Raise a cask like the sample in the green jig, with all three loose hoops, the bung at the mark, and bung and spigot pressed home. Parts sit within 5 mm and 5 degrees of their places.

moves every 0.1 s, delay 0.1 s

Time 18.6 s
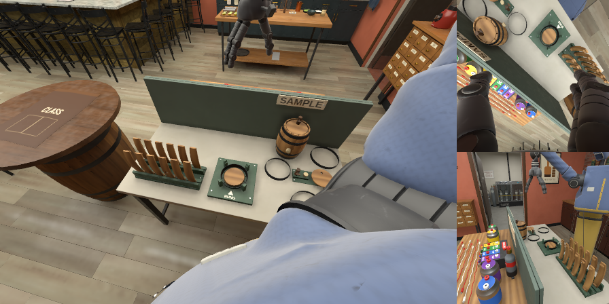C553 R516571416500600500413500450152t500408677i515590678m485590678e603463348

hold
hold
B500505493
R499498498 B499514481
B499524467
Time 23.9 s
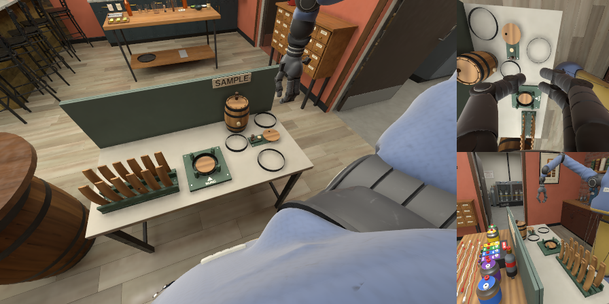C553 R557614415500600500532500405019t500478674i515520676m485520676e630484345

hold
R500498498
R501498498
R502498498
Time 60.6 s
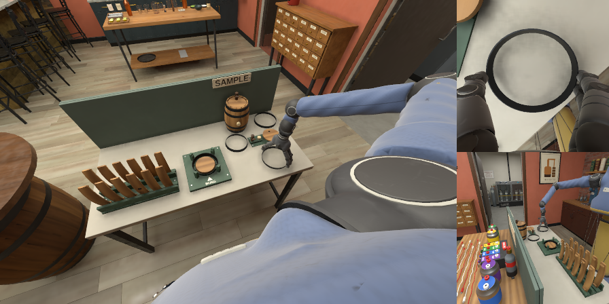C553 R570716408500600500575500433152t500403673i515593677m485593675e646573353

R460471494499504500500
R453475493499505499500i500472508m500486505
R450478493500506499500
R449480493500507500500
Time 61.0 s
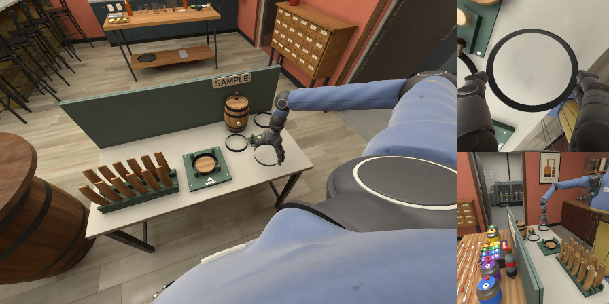C553 R552705406500600500569500428152t500403673i515593677m485594675e639576360

R449481492500508500500
R450483492499508500500
R449485492499507500500
R448486492500507500500t500526509i500471509e465509524
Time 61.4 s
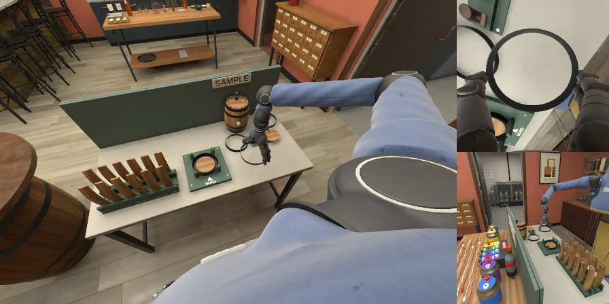C553 R530699403500600500561500420152t500403673i515593677m485594675e627580370

R448487492500507500500e463508524
R448488492500508500500e461509523
R447490491500508500500e457502525
R447491491500507500500e452489528
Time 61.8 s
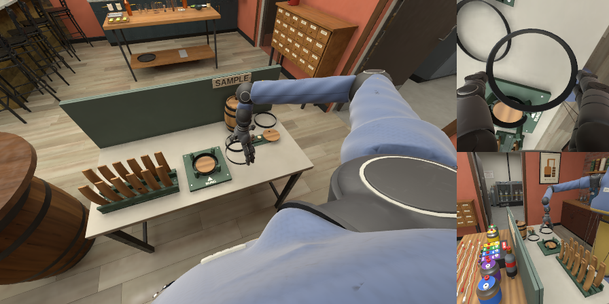C553 R508694400500600500551500414152t500402673i515592677m485593676e610583380

R446492492500507500500e449478529
R447494492500507500500e447474527
R447496492500507500500t500526509i500470508m500488504e444472525
R448499491500507500500e446481520
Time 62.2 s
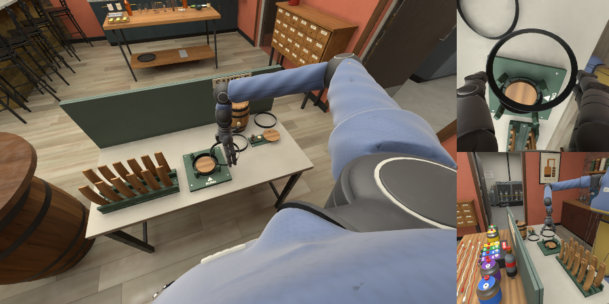C553 R486693397500600500541500409152t500402673i515592677m485593676e587572392

R449502492500507500500e449494515
R451506492500506500500
R458507492500504500500
R468506494500503501500
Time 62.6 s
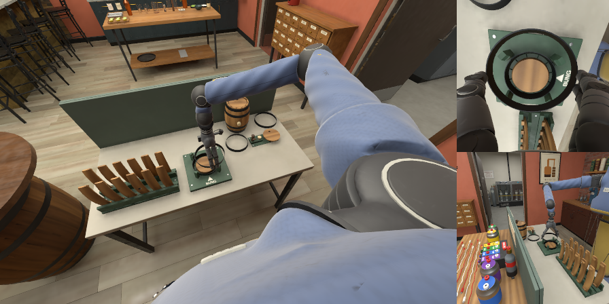C553 R466695394501600500533499406152t500402673i515592677m485593676e566572397

R481503496
R492500497
hold
Ri500469508m500489504
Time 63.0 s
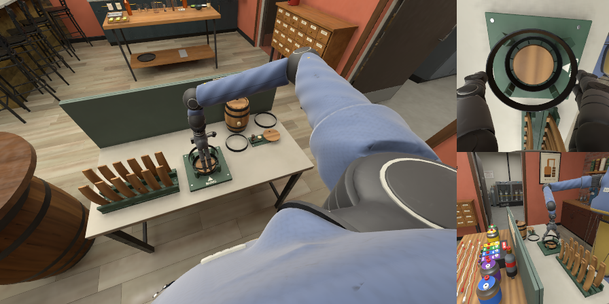C553 R461697393500600500532500405152t500402673i515592677m485593676e562574397

R500498499
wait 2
R500499499
R502504498
R503509497500500501500
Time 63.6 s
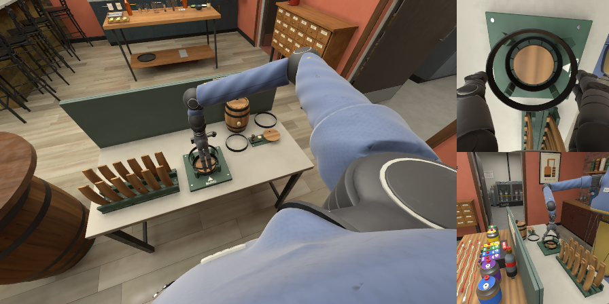C553 R461697393500600500532500405152t500402673i515592677m485593676e562574397

R503512497
R501511498500501501500t500525509i500468508
R500508498500500501500
R500506498500500501500
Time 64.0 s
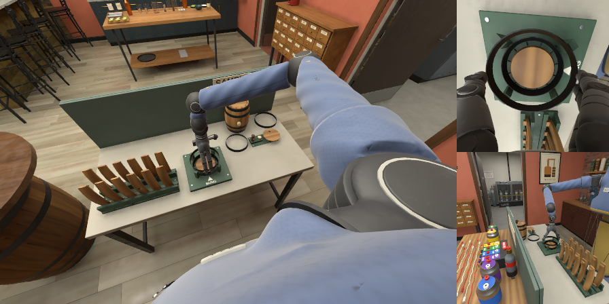C553 R462702393499600499531500405152t500402673i515591677m485593676e563578396

R500503499
hold
hold
Rt500513505i500484505m500495502
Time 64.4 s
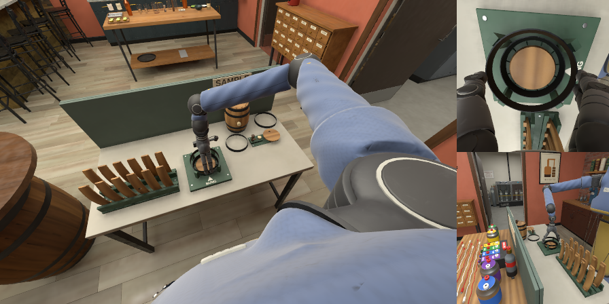C553 R462703393497600500532501405152t500401673i515591677m485593676e564578397

Rt500499500i500499500m500499500
Rt500498499i500501499m500501500
Rt500497498i500502499m500502500
Rt500497498i500503499m500503500
Rt500494496i500507496m500509495
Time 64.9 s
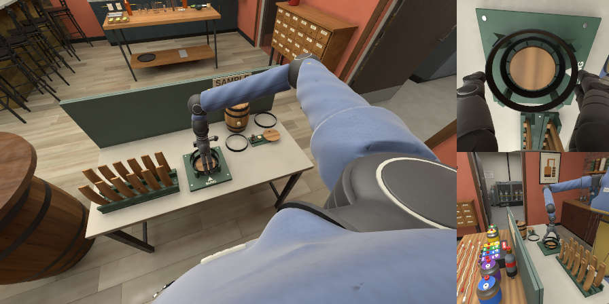C553 R462704393498600499532500405152t500399671i515595676m485596675e564578396

Rt500495496i500510493m500509494
Rt500498498i500507495m500506495
Ri500503498m500502499
Rt500501501
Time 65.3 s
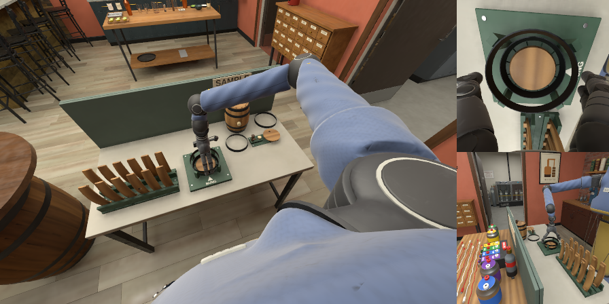C553 R462704393498600499532500405152t500394668i515603670m485604670e564578396

R499493498t500501501
R499483498m500499500
R497471497m500499500e500485502
R492462494500500499500e494478504
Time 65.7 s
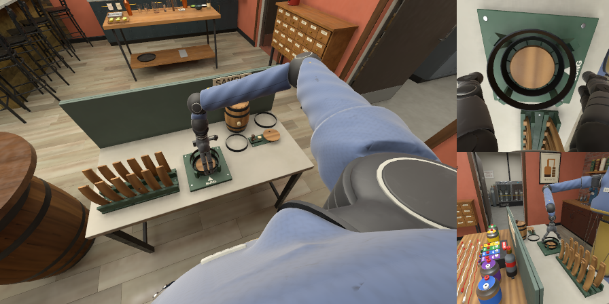C553 R462699393498600499531500405152t500395669i515603671m485603671e564575397

R482457489499500499500t500510506i500491505m500490506e484476505
R472459484498500499500t500514507i500487507m500488507e469464507
R466461480497500498500t500513507m500488507e457453507
R463464478497500498500t500509504i500490504m500489504
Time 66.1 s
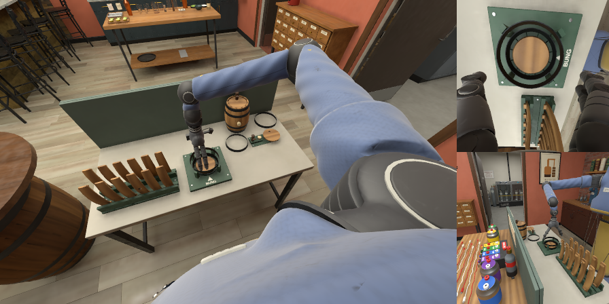C553 R453682388498600498531499405152t500405674i515594676m485594676e552559399

R461466477497499498500t500505501i500491501m500490501e454459501
R462471476497499498500t500505500i500486500m500487500e454461499
R459469477497500499500t500504500i500488500m500489500e451458495
R460473476497500499500t500508500i500488500m500488500e453470493
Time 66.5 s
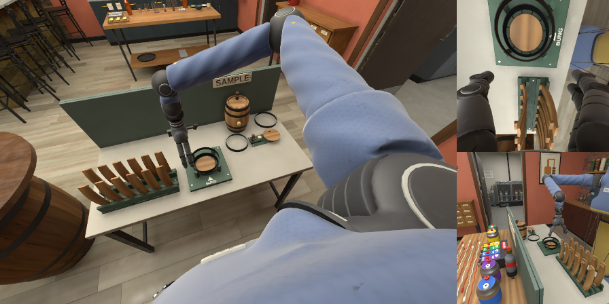C553 R437669378501600494532494405144t500413677i515580678m485580678e533543399

R458474476497500499500t500510500i500487500m500488500
R457477474497500498500t500510500i500487500m500488500
R456479474497500498500t500509500i500488500m500488500e453484489
R454482473497500499500t500508500i500487500m500488500e450476485
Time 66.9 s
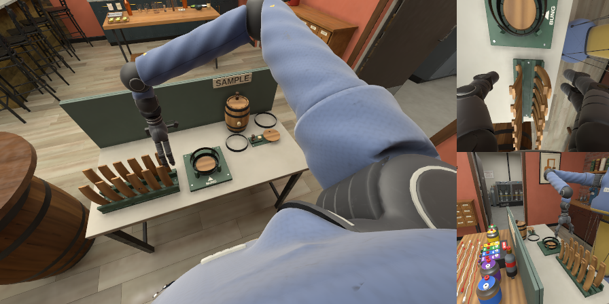C553 R419659368503599489532489406119t500424677i515565678m485566678e513535395

R455485474498500499500t500508499i500487500m500488500e454484485
R454489473498499499500t500509499i500488500m500488500e454498485
R455496473498500499500t500510500i500488500m500488500e455507485
R456505474498500499500t500510500i500488500m500488500e455511484
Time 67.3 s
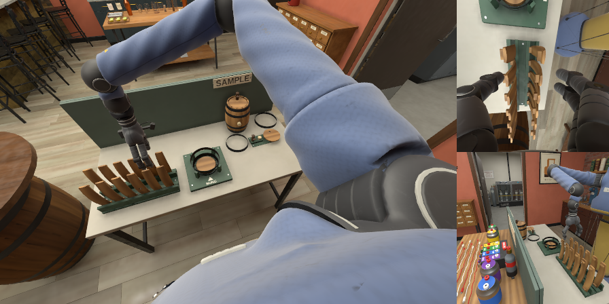C553 R400654357505599486532485406094t500434676i515551678m485552678e494531388

R462511477498500500500t500511500i500488500m500488500e462515486
R471513482t500511500i500488500m500488500e470515488
R484509489499500500500t500510500i500488500m500488500
R494503494t500512500i500488500m500488500
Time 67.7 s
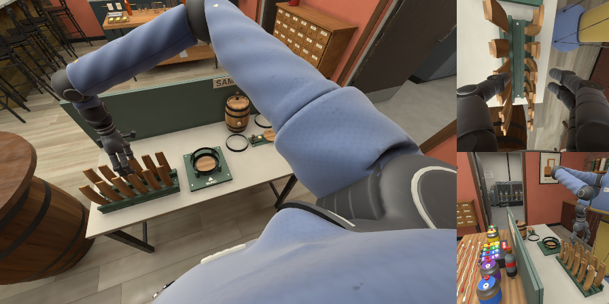C553 R386659349506598483532482407068t500447677i515537678m485538678e481536383

R499499499500500501500t500512500i500495500m500495500
Rt500512500i500495500m500495500
Rt500512500m500497500
Rt500512500
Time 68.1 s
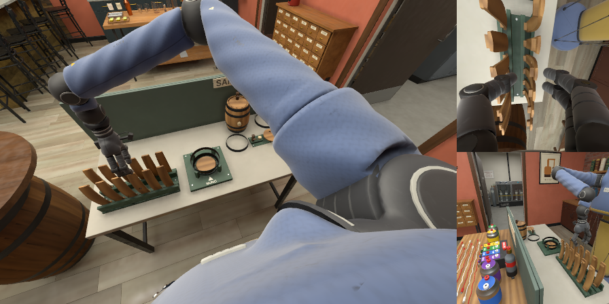C553 R385659349506598483532482407046t500461677i515528678m485530678e481536383

Rt500503499i500497499m500496499
Rt500509497i500492498m500491498
R500499498t500503500i500499500m500498500
Rt500511497i500494498m500494498
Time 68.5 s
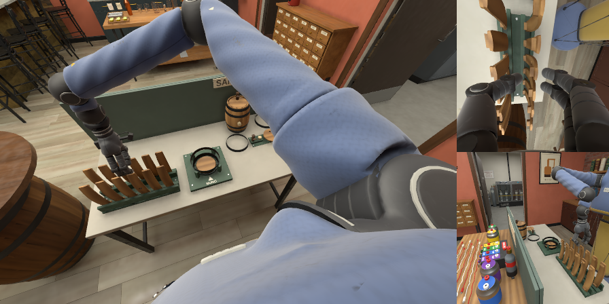C553 R385659349506598483532482407030t500471675i515523677m485523677e481536383

R500501498t500500502i500504501m500504501
R500508496501500500500i500504501m500504501
R501517493
R501525492
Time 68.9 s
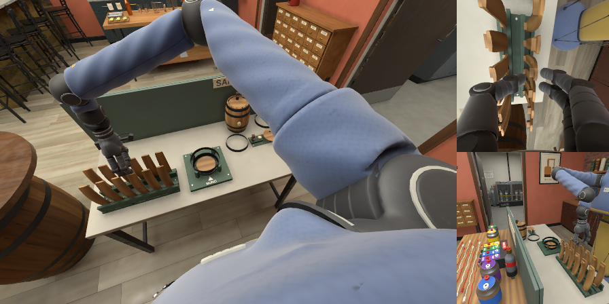C553 R385662348506598484532483407030t500473676i515525677m485525678e480539383

R501527492501500500500t500499500
R501527492
R502523492t500505500i500496500m500496500
R503518493t500511500i500489500m500489500
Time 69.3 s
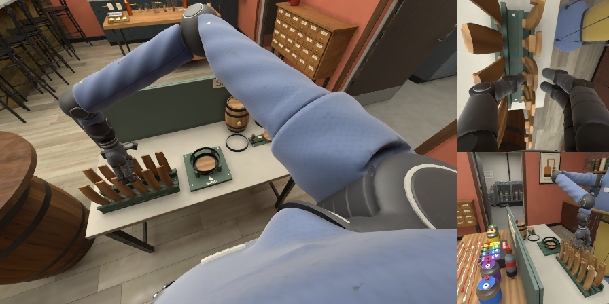C553 R386673345506599484532483407032t500472677i515527678m485527678e478546382

R503513493t500506498i500496499m500495499
R501506495t500503500i500498500m500498500
Rt500502500i500499500m500499500
R499499498t500511497i500492498m500492498
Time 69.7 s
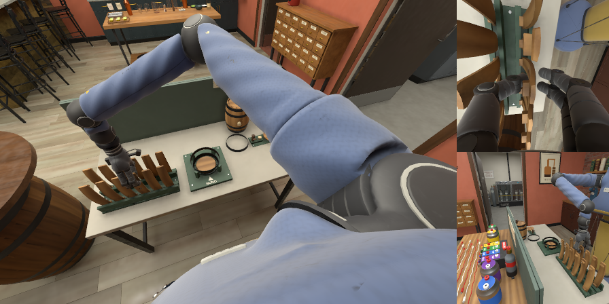C553 R387678343506599484532483407019t500479676i515521677m485520678e478549383

Rt500502500i500498500m500497500
Rt500504500i500496500m500496500
Rt500496502i500498501m500497501
Ri500497501
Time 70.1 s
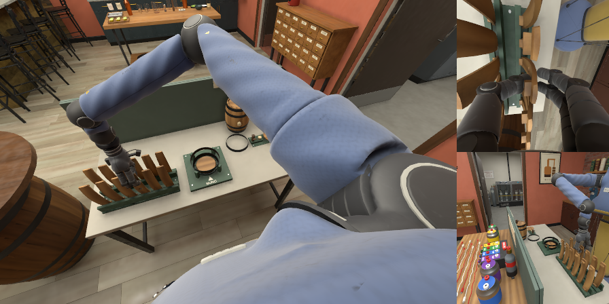C553 R387678343506599484532483407010t500484676i515517677m485516678e478549383

Ri500496500m500496500
Ri500496500m500495500
Ri500495500m500495500
Ri500496500m500495500
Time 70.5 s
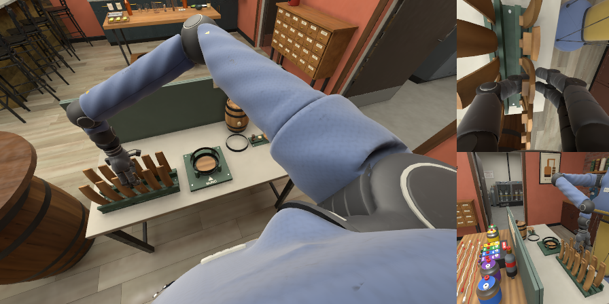C553 R387678343506599484532483407008t500482677i515513678m485511678e478549383

Ri500495500m500500499
Rt500509497i500495498m500494498
Rt500518492i500489494m500488494
Rt500525488i500484492m500482492
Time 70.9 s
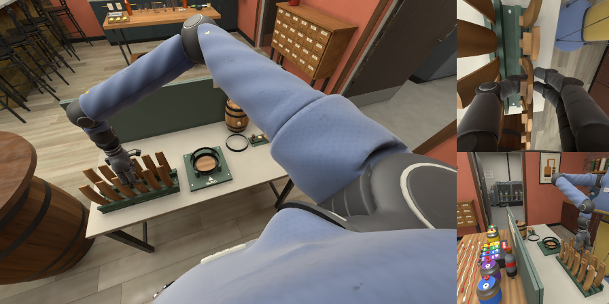C553 R387678343506599484532483407005t500482677i515510678m485510678e478549383

Ri500484492
hold
hold
R500488499e499490499
R500475499e502483500
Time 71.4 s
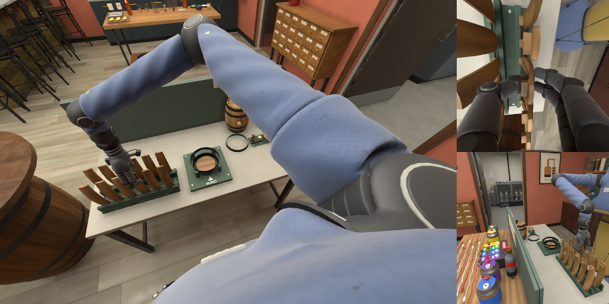C553 R387678343506599484532483407003t500484676i515510677m485509678e478548383

R499460499499500500500e504476500
R501454496
R507455485
R517467471499500499500
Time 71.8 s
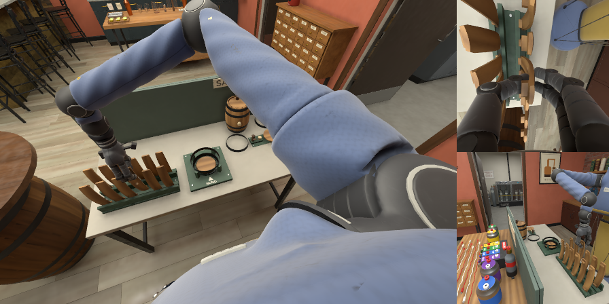C553 R387662343505598484532483407003t500484676i515510677m485509678e482537383

R530482469
R541493475
R550499488
R554499499e544499517
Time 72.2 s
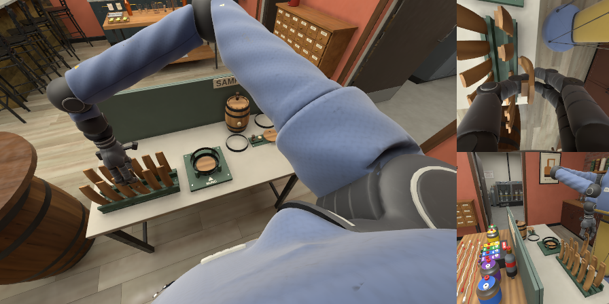C552 R401656332506598483532482407003t500484676i515510677m485509678e493536389

R554499509e549497517
R552499517499500499500e552498516
R549499523e551499513
R548499527e553498511
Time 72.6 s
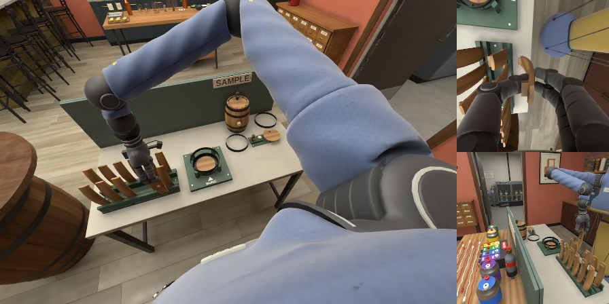C553 R424655337506598482532482407003t500484676i515510677m485509678e514534395

R545499529e553497509
R545499530e554497507
R545499531e554499505
R545498531e552499502
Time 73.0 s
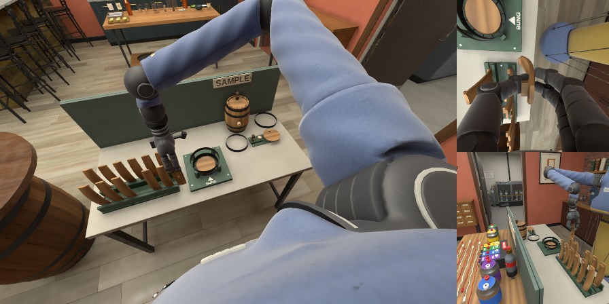C553 R443655350506598482532481407003t500484676i515510677m485509678e537533398

R545498530e552497500
R544498530e552497498
R543499530e549498496
R541499528e546499495
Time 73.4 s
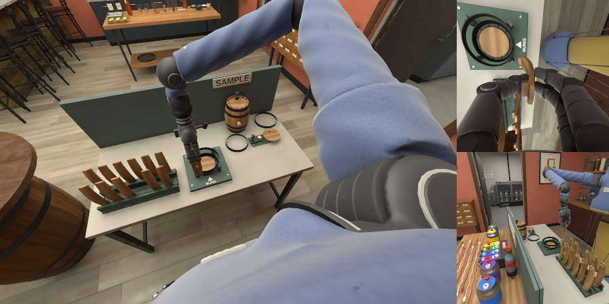C553 R462655364506598482532481407003t500484676i515510677m485509678e559531397

R533498522e537500495
R524498515e527501496
R512499507e514501498
hold
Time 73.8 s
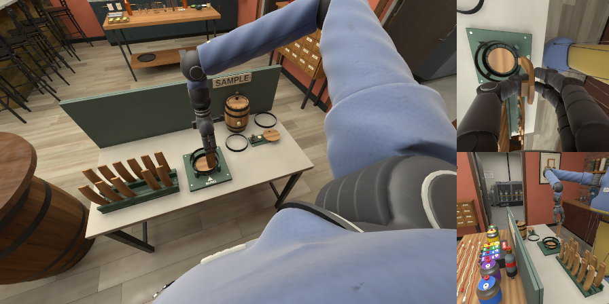C553 R475655373506598482531481407003t500484676i515510677m485509678e570531395

R499498499
hold
R500498499500501500500
R500499498
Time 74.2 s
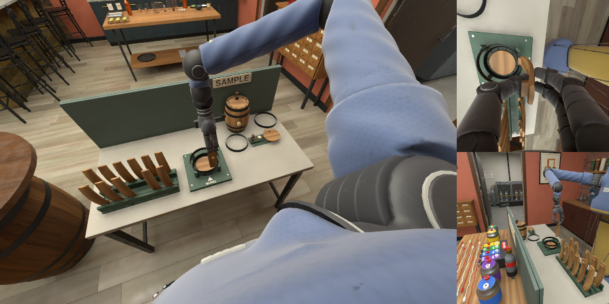C553 R476655373507598482531481407003t500484676i515510677m485509678e571531395

hold
Rt500522490i500483492m500482491
hold
hold
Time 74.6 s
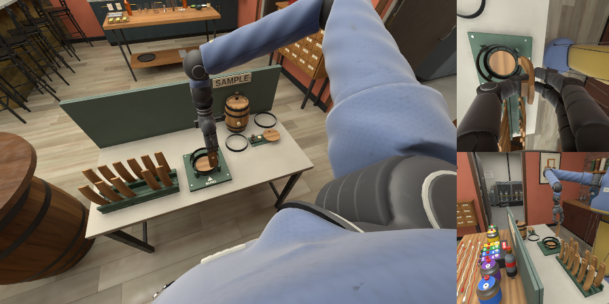C553 R476655373506598482531481407003t500484676i515510677m485509678e570531395

hold
R491500499500499501500
R482504500499498501500
R479511501
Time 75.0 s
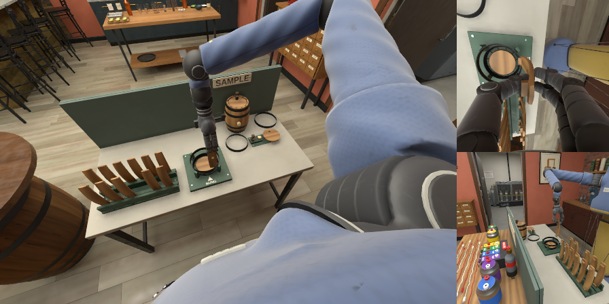C553 R473656373506598482532481407003t500484676i515510677m485509677e567532396

R482518501499499501500
R490523501
R497525500e495515503
R500523499
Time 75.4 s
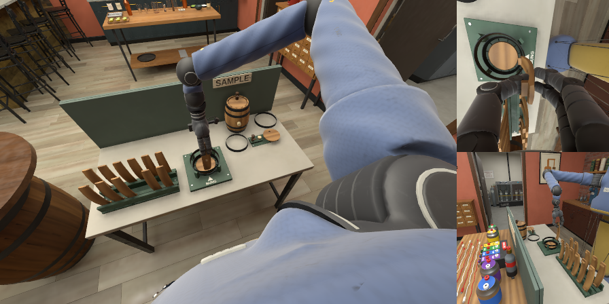C553 R468665374505598480533479408003t500484676i515510677m485509677e562538398

R500520499
R500516499
R499513499
R499512499
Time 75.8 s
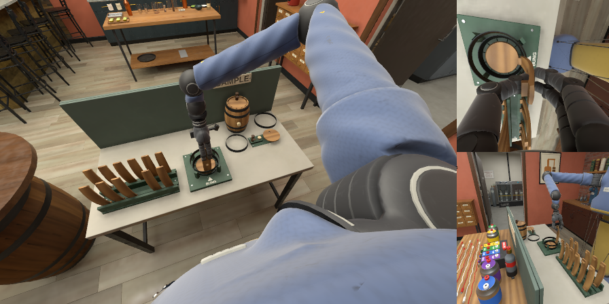C553 R468674375505598480533479408003t500484676i515510677m485509677e560543398

R499511499
R500506499
hold
R500501498
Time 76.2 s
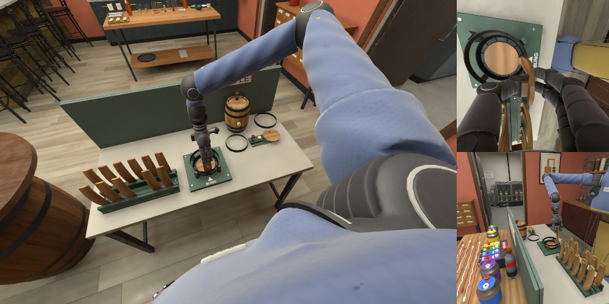C553 R467678375505598480533480408003t500484676i515510677m485509677e560545399

hold
Rt500516493i500487494m500486494
Rt500506498i500495498m500495498
Rt500499500i500501500m500501500
Rt500498500i500502500m500502500
Rt500497500i500503500m500503500
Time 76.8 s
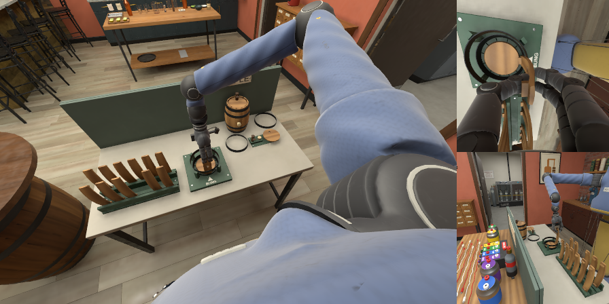C553 R467678375505598480533480408006t500483676i515511678m485511678e560545399

Rt500497500
hold
Rt500499500i500504500m500505500
Rt500498500i500507500m500507500
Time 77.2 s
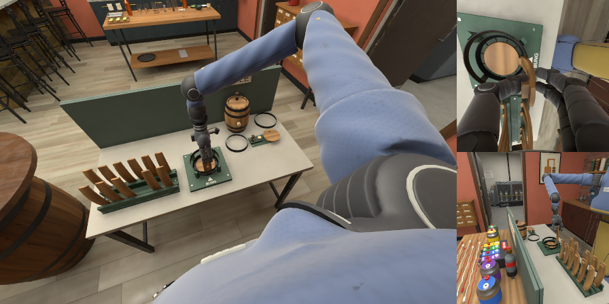C553 R467678375505598480533480408011t500480676i515514678m485513678e560545398

R499495500t500493500i500512500m500513500
R498492503t500493500i500511500
R498489504t500494500
R498486504
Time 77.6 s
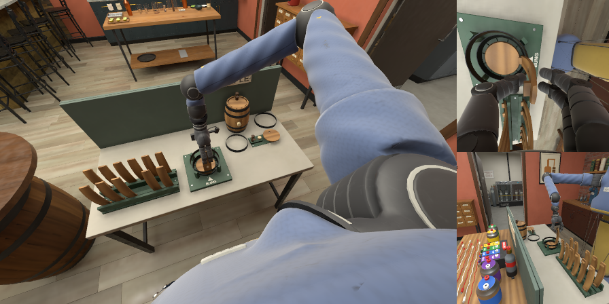C553 R467676376505598480533480408029t500474676i515525678m485525678e560544398

R498477505e501485498
R496467505
R489460501
R479460496
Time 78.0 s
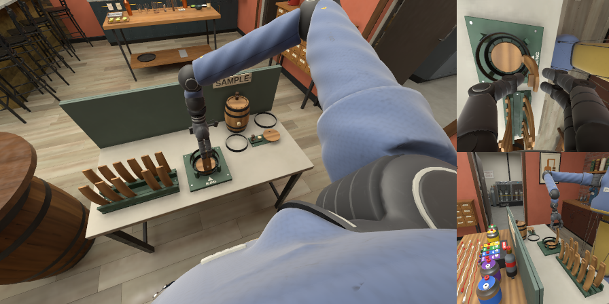C553 R466665378505598480533480408032t500472676i515527678m485526678e560536397

R466467489501500499500
R455478482e457489501
R449487478501500499500e448492500
R448492477e448497499
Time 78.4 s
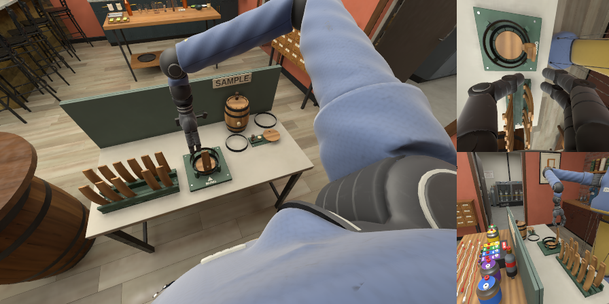C553 R450653373505598481533481408032t500472676i515527678m485527678e543530397

R449498477501500500500e449503498
R450504478501501500500e450507497
R451510478501501500500
R455513479
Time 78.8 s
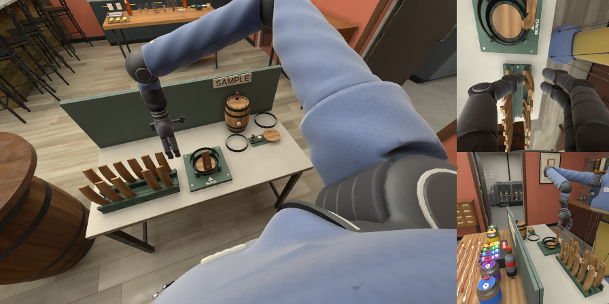C553 R429654364506598483532481407032t500472676i515527678m485527678e521532396

R464513483
R474511487501500501500
R487505493
R496501497
